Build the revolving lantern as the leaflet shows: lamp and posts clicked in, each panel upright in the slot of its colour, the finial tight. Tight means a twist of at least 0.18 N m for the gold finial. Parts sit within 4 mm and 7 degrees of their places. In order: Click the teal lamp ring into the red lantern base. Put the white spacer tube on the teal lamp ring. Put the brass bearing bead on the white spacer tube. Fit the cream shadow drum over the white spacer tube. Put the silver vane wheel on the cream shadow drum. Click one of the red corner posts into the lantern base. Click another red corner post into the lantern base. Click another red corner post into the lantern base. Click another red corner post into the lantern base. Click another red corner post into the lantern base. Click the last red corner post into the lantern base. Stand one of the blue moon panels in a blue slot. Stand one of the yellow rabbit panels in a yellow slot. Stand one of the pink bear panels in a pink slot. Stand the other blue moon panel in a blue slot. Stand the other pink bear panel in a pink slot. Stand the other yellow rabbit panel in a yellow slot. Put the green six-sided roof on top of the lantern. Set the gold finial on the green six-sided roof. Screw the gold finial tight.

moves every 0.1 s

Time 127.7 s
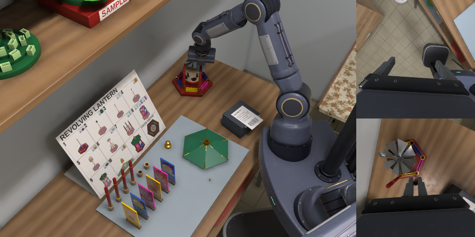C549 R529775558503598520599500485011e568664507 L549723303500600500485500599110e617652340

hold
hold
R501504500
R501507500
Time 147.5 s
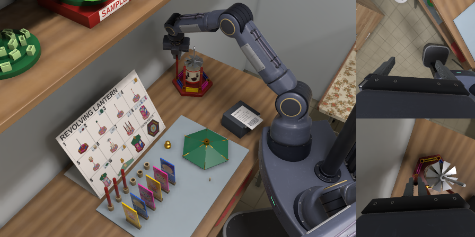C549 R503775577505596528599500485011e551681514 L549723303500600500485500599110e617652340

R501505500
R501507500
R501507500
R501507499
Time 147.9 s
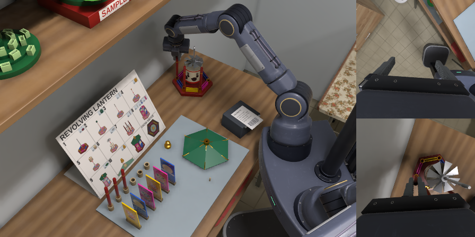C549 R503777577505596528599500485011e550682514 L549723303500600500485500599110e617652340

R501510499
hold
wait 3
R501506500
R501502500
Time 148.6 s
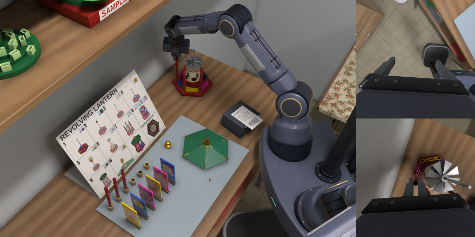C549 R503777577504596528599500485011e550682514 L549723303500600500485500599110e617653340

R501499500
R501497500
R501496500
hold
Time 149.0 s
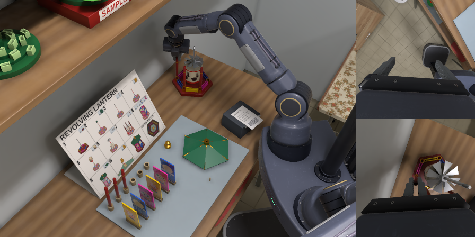C549 R503777577505596528599500485011e550682514 L549723303500600500485500599110e617653340

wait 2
R501497499
R501498499500499500511
hold
R501498499
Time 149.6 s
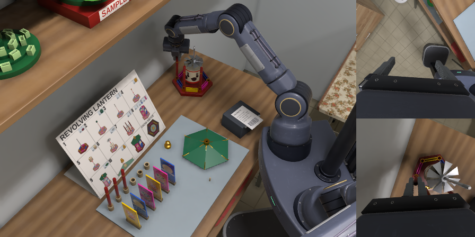C549 R503777577504596528599500485011e550682514 L549723303500600500485500599110e617652340

hold
hold
hold
hold
hold
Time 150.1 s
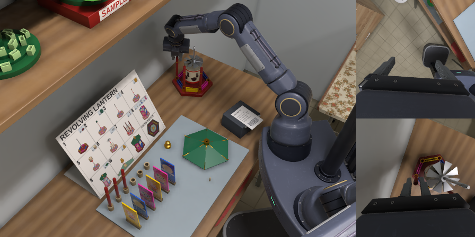C549 R503776577504596528599500485022e550681514 L549723303500600500485500599110e617652340

hold
R501486500
R500474496
R495477477499502501500
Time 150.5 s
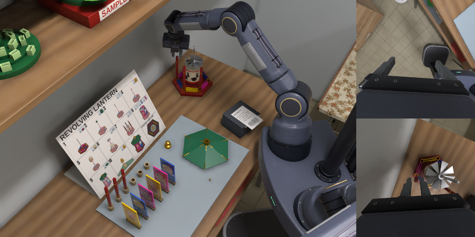C549 R502770575504596528599500485022e552679513 L549723303500600500485500599110e617652340

R490489458497503501507
R487495449497503500500
R486497448497504500500e494490477
R486498449497504501500
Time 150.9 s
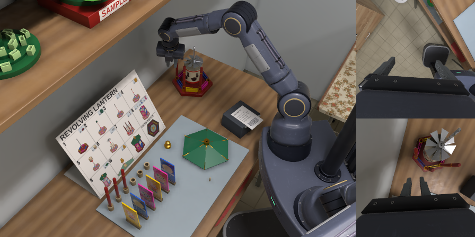C549 R496768553505597523598500480027e551673504 L549723303500600500485500599110e617652340

R485499449497503501500
R485499448497503500500
R485500449497504500500
R484500448497504501500
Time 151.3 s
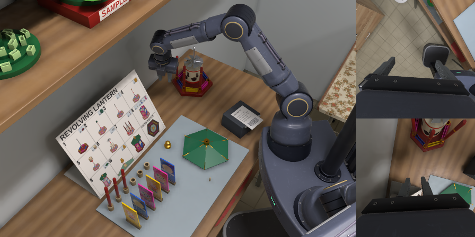C549 R489768531505598519597500474029e549671496 L549723303500600500485500599110e617652340

R484500448497503501500
R485500449497503501500
R485500449497503501500
R484500448497503501500
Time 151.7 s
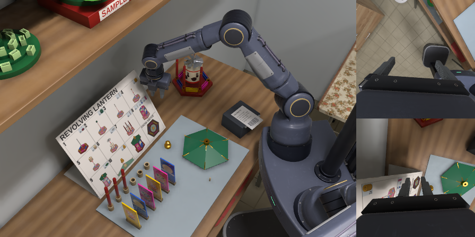C549 R482768508504599515595500470029e547670488 L549723303500600500485500599110e617652340

R484500449497504501500
R484500449497504501500
R484500449497503501500e489508476
R485500449497503501500
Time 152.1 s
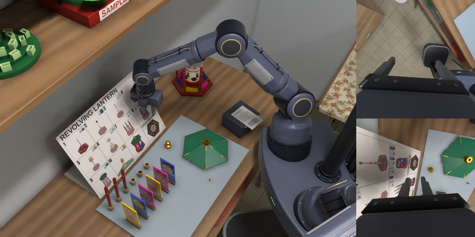C549 R474768485504599511594500465029e542673478 L549723303500600500485500599110e617652340

R485500450497503501500
R485500450497503501500
R484500448497503501500
R484500448497504501500
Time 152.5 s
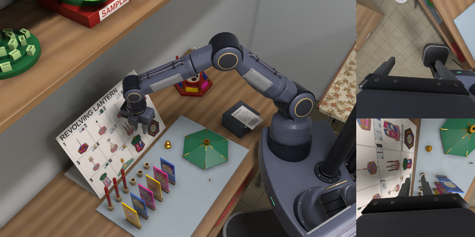C549 R467769463503600507592500460029e538678469 L549723303500600500485500599110e617653340

R483501449497504502500
R483501449497503502500
R483502450497503501500
R483502451497503501500
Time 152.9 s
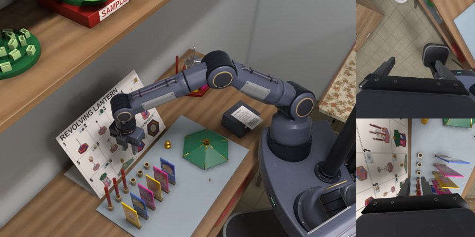C549 R460770441502600503589499455029e532686458 L549723303500600500485500599110e617653340

R484503454498503502500
R488502465498503502500
R493502476
R496501489
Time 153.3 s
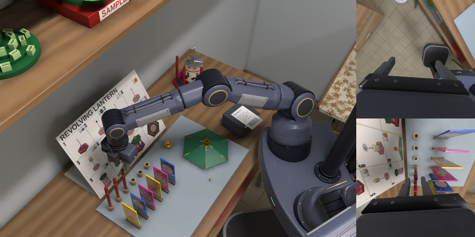C549 R455771426500600501588500452029e529697450 L549723303500600500485500599110e617653340

hold
hold
hold
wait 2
R501499502
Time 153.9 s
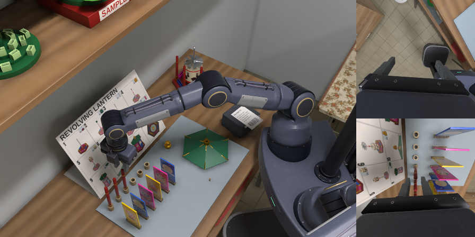C549 R454771426500600500588500452029e528698449 L549723303500600500485500599110e617653340

R501499503
hold
hold
hold
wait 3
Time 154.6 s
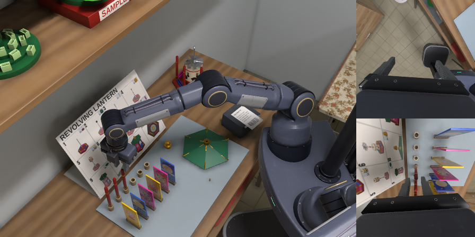C549 R454771427500600500588500452029e528697450 L549723303500600500485500599110e617653340

R502509501
R502518501
R502521501
R501517500
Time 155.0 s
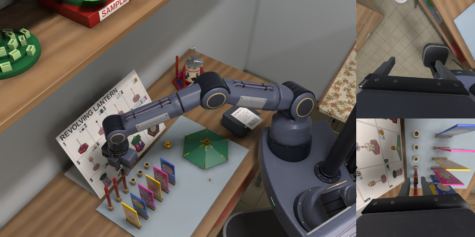C549 R455778427500600500588500452029e527699449 L549723303500600500485500599110e617653340

R501509500
hold
hold
R502499501500500500472
hold
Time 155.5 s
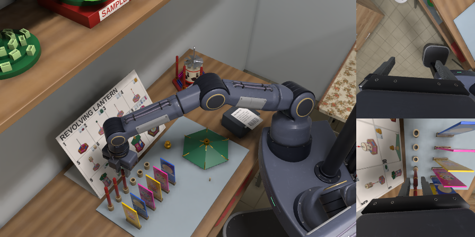C549 R455780427500600501588500452029e527700449 L549723303500600500485500599110e617653340

R501499501
hold
hold
hold
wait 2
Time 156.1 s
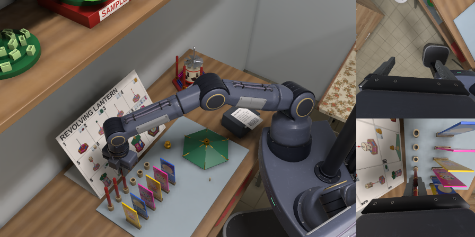C549 R455780427500600501588500452011e527700449 L549723303500600500485500599110e617653340

R501491501
R501483501
R501476501
R503475504
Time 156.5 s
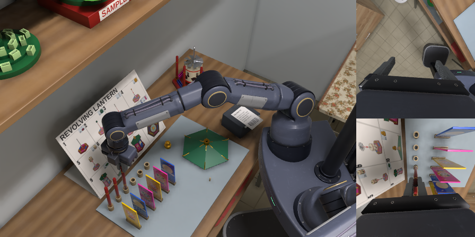C549 R455772427500600501588500452011e528698450 L549723303500600500485500599110e617653340

R514481519500502500500
R527490536500503500500e519456520
R533495546499504500500e523455524
R533497547500504500500e522464525
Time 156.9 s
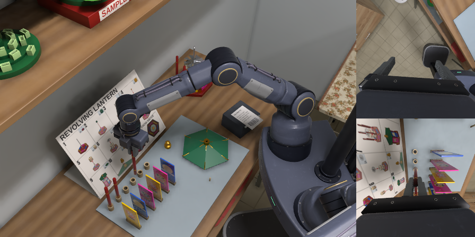C549 R466768442500600500586500448011e535682457 L549723303500600500485500599110e617652340

R532498547500503500500e520471526
R531498545500503499500
R532499547500504499500
R531499546500503500500
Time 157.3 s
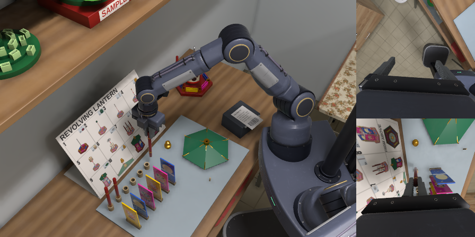C549 R479768462500600500583500444011e545670469 L549723303500600500485500599110e617653340

R531499547501503500500
R531499547501504499500
R532499546500504499500
R531499546500503500500
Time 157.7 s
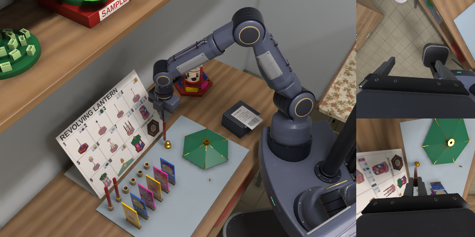C549 R492768481500600500580500440011e554663479 L549723303500600500485500599110e617653340

R532498546500503500500
R532498546500503500500
R531499545501503500500
R531499546501504499500
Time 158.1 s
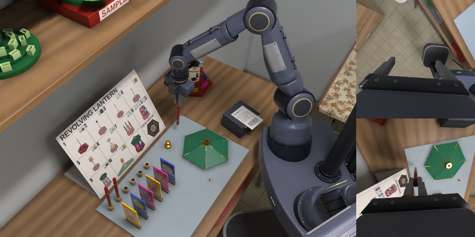C549 R505767502500600500577500436011e564659489 L549723303500600500485500599110e617653340

R531499545500504499500
R531499545500503500500
R531499545500503500500
R530499545500504500500
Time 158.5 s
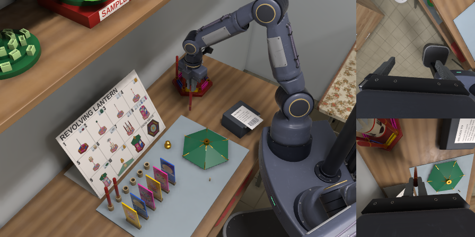C549 R518767521500600500573500432011e572657496 L549723303500600500485500599110e617653340

R531500545500504500500
R531500546501503500500
R530501546501503500500
R530502547500504500500
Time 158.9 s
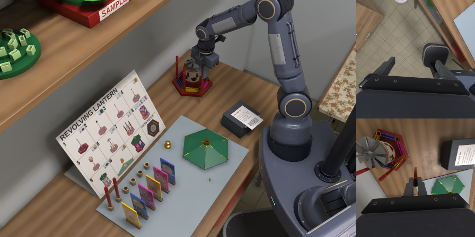C549 R531768542500600500570500428011e576658502 L549723303500600500485500599110e617653340

R528504545500504500500
R525505542501503500500
R520505534501502500500
R514504523500502500500
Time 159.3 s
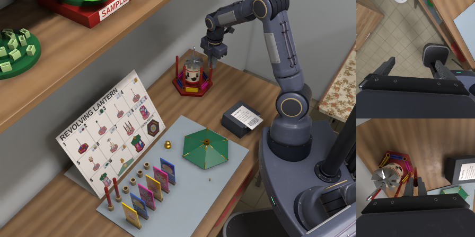C549 R541770558500600500567500425011e574661507 L549723303500600500485500599110e617653340

R508502512
hold
hold
hold
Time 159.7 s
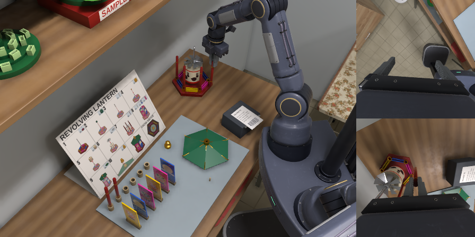C549 R542770560500600500566500425011e574662509 L549723303500600500485500599110e617653340

hold
hold
R501499499
hold
R501500499
R501500499
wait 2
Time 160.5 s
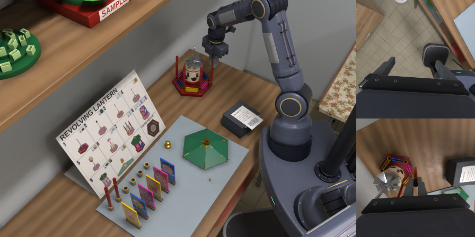C549 R542770560500600500566500425011e574662508 L549723303500600500485500599110e617653340

hold
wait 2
R499500514e491506504
R498501527e485513510
R498501532
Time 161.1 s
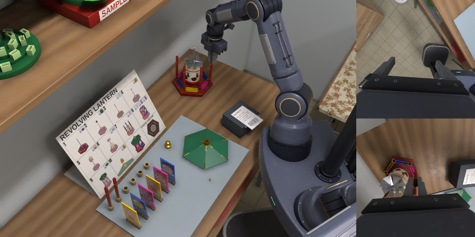C549 R541771565501600500566500425011e570664511 L549723303500600500485500599110e617653340

R498501528
R499502517
R501505506
R502508501
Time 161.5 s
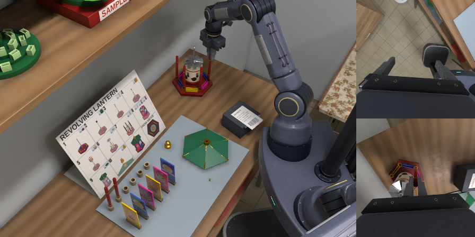C549 R540773573500600500566500425011e567669515 L549723303500600500485500599110e617653340

R502509499
R501506499
hold
hold
hold
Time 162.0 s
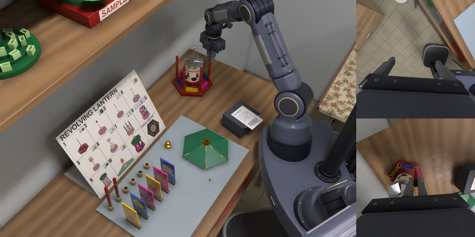C549 R540775573500600500566500425011e566670516 L549723303500600500485500599110e617653340

R501502500
R501506500
R501507500
R501507500
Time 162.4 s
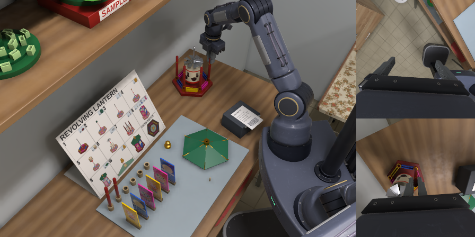C549 R540777573500600500566500425011e565671516 L549723303500600500485500599110e617653340

R501507500
R501510500
R501510500
hold
hold
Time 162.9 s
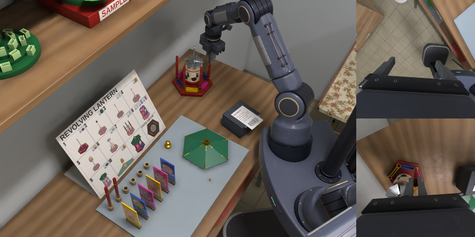C549 R540777573500600500566500425011e565671517 L549723303500600500485500599110e617653340

R502506500
R502503500
R501500500
R502497500
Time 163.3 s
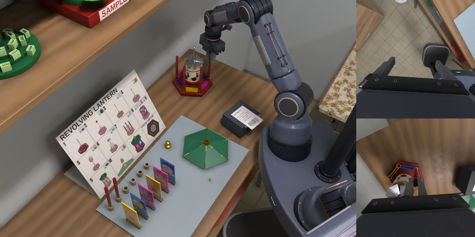C549 R540777573500600500566500425011e565671516 L549723303500600500485500599110e617653340

hold
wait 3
R501498500500500500511
hold
hold
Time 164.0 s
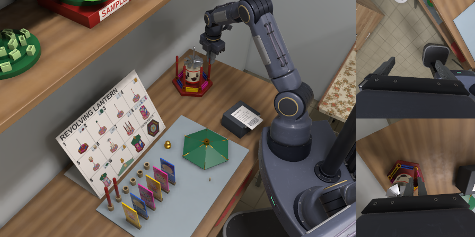C549 R540777573500600500566500425015e566671516 L549723303500600500485500599110e617653340

hold
hold
hold
R501486500
R500473497500499500500
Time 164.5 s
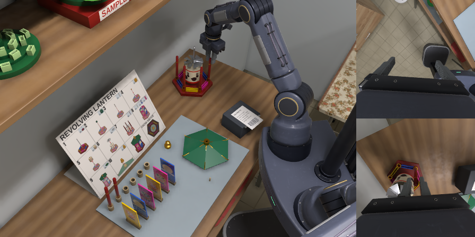C549 R540775573500600500566500425022e566670516 L549723303500600500485500599110e617653340

R490474480501492499500
R479484463501485499507
R474490454502482499500
R474494453502483498500
